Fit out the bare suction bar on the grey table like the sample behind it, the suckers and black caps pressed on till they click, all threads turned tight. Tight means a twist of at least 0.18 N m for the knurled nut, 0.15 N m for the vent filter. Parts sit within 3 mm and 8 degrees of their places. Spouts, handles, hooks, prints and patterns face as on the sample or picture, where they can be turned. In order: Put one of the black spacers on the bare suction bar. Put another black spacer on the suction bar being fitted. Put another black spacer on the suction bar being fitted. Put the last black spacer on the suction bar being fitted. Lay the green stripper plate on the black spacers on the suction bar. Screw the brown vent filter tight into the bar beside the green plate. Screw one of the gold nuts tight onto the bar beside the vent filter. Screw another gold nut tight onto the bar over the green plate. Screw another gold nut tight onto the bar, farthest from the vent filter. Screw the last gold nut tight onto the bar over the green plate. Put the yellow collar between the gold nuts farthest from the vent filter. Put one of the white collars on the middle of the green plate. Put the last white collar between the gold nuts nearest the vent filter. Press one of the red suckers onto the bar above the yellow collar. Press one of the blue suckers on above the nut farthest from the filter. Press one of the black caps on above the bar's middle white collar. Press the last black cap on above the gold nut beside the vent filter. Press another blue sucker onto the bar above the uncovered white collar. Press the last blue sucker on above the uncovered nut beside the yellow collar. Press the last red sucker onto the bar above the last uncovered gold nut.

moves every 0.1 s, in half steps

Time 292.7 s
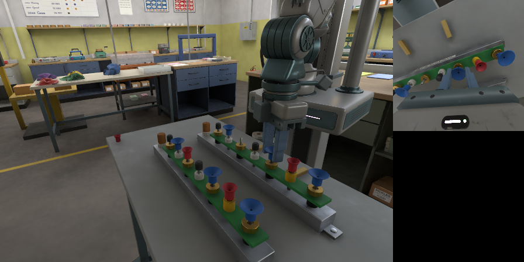C524 R536562355500600499522499402031e587445397

hold
R500500500
hold
hold
hold
R500500500500500500511
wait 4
R499488502
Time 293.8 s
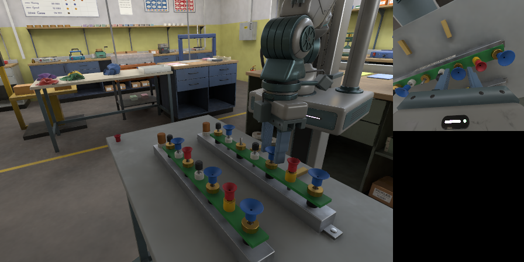C524 R536562355500600499522499402042e587445397

R499472502
R493468505
R484478510500500500494
R457490527
R423498548
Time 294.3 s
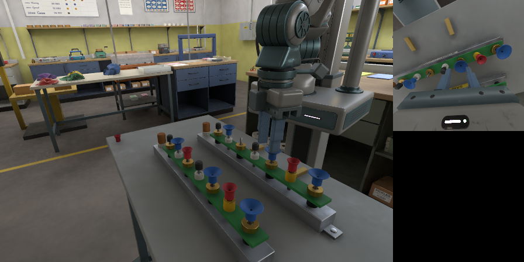C524 R532556357499600499522499402036e586442400

R395500568
R383500575
R379500577e427510507
R376500578
R376500578
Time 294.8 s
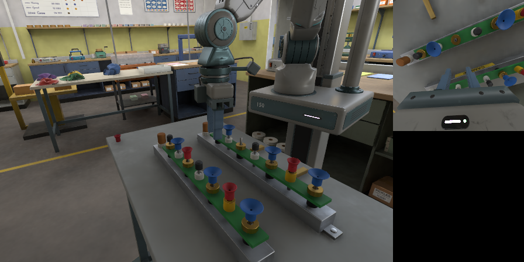C524 R503556375500600499522499402036e567444403

R377500578502498501500
R378500579
R379500577500500500500
R378500579e415538521
R376500578500500500500
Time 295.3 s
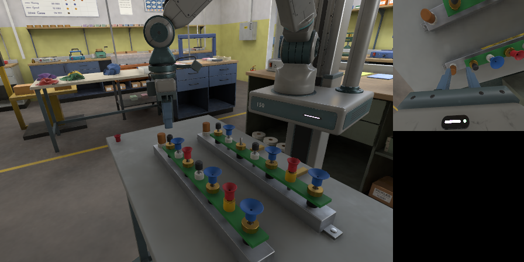C524 R472556396500600499522499403036e546450408

R377500576
R377500578
R377508581
R378522579
R386544572
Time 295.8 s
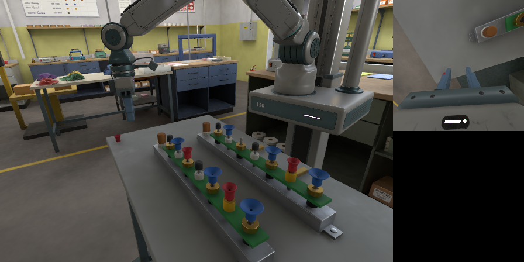C524 R441558416500600500523500403036e522465418

R400566563
R430568545
R461550523
R486526506
hold
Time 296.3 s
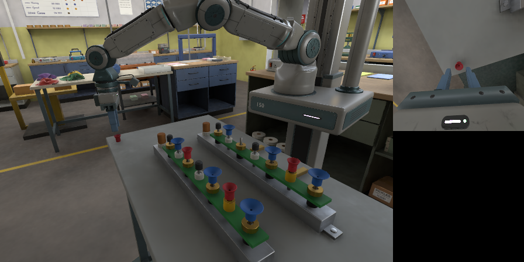C524 R426571426500600500523500403036e509483427

hold
hold
hold
hold
hold
R501508498e497510492
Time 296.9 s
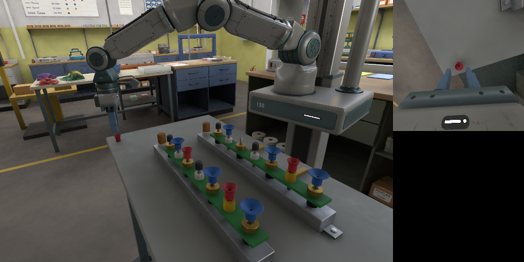C524 R426571426500600500523500403036e509483426

R501518498
R502530496
R503536499
R502534501
R500528500
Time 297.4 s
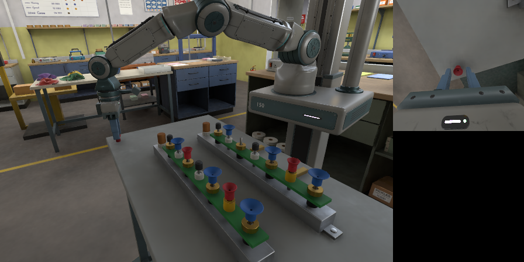C524 R426577425500600500523500403036e508487425

R500516500
R500508500
R500502500
R500500500498500499483
hold
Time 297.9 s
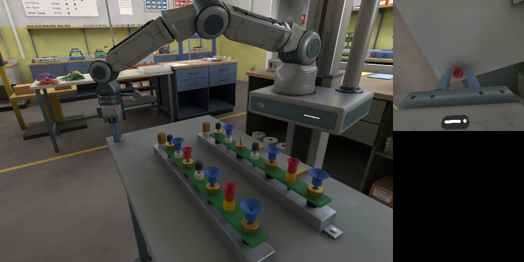C524 R426580425500600500523500403036e507488425

R500500500500500500500
hold
hold
hold
R508486497
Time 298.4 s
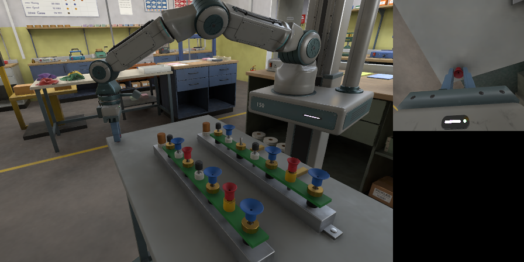C524 R426580425500600500523500403022e507488425

R523466490
R554430474
R585404458500498500500
R609390446
R620398442501498498500e607384458
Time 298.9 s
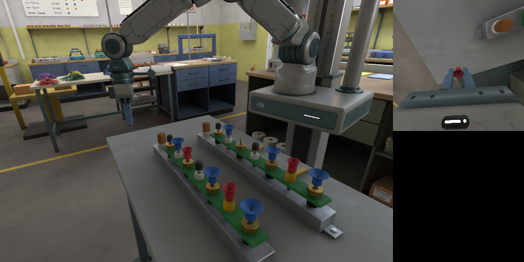C524 R444560416499600499524499403022e521467419

R623430440501498498500
R626464439
R626486439501498498500
R625494441501496498500
R625498441
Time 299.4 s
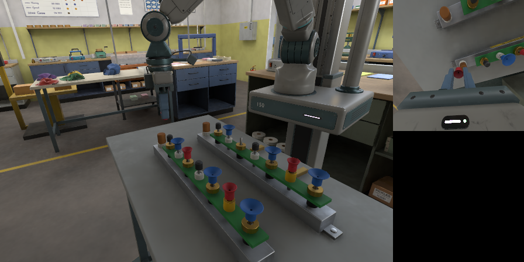C524 R476553401500600499526499403022e546447412

R625500441
R623500440500498500500e587468489
R623500440
R623498440501498498500
R620498442501498498500
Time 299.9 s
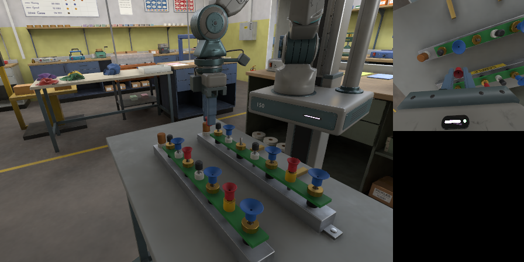C524 R507553385500600500527500404022e568438410

R607500449
R587500457500498500500
R554504474
R524506488
R508506497
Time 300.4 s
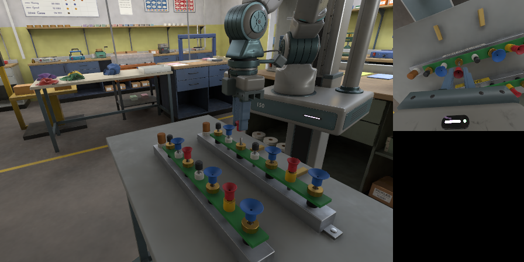C524 R523554378500600500528500404022e579435410

hold
hold
R498500499
hold
hold
hold
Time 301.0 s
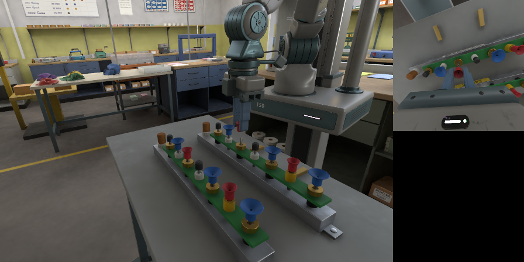C524 R523554377500600500528500404022e579436410

R502506501
R504512502499500502500
R504518502
R502518501
R500518500
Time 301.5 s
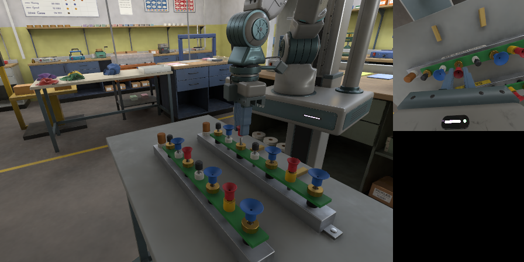C524 R524558378499600499528500404022e578436409

R500518500500500500490
R500516500
R500516500
R500516500
R500516500
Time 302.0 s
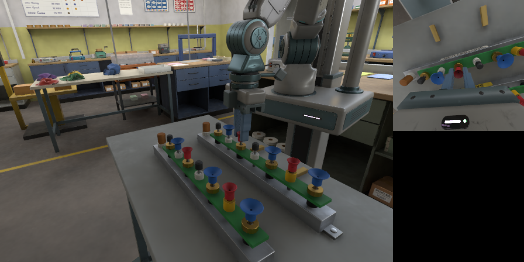C524 R524561377499600500528500404021e576438407

R500518500
R500524500500500500500
R500528500
R500532500e494516481
hold
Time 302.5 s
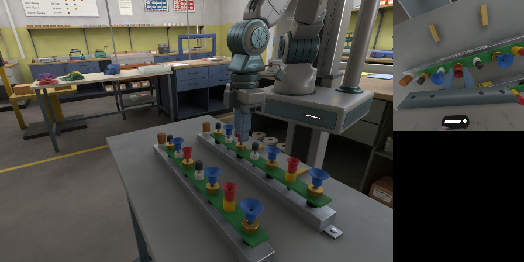C524 R524561377499600498528499404021e576438406

hold
hold
R500518500
R500508500
R500502500
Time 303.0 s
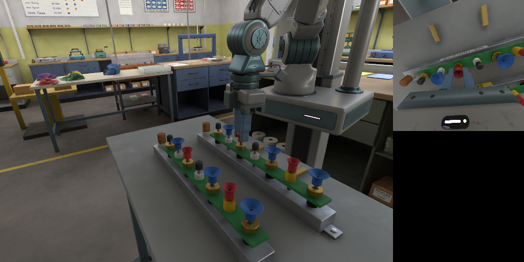C524 R524561377499600499528500404021e577438406

R498498499
hold
hold
R498498499500500500511
hold
hold
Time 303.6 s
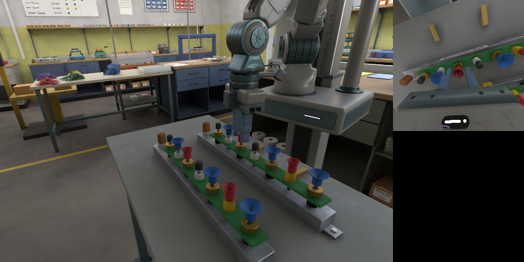C524 R524561377499600499528500404032e577438406

hold
R500498500
R500490500
R501476503500500500528
R508450511
R516426522
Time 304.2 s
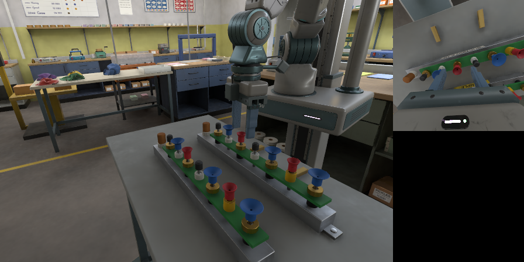C524 R524557377499600499529499404060e579436409

R524404541
R531406541501500498500
R524420528
R511438517
R504464506
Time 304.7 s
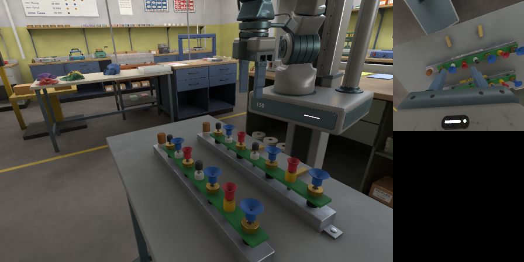C524 R530535386500600499528499404060e586425429

hold
hold
hold
hold
hold
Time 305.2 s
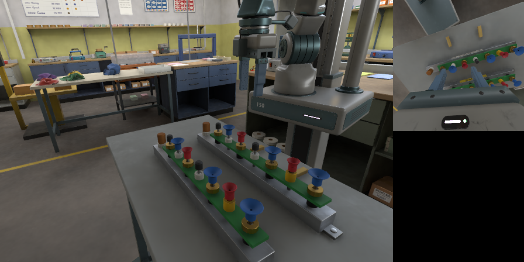C524 R530534385500600500528500404060e586424430

hold
hold
hold
hold
hold
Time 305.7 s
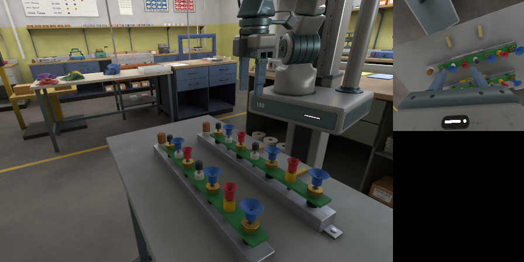C524 R530534385500600500528500404060e586424430

done
